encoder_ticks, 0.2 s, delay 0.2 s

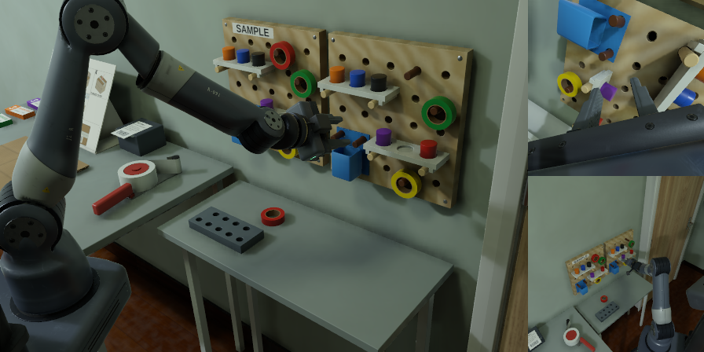R joints 64 35 94 -57 -29 94, 410 -515 321, 73 -58 -34, 61 34 72, 42. Torso joints 501. Camera -618 -588 793, 85 20 -48, 19 -98 -8
2778,2445,3117,1398,1719,3119,42,501

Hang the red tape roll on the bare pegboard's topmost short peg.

2648,2483,3136,1549,1911,2967,80,501
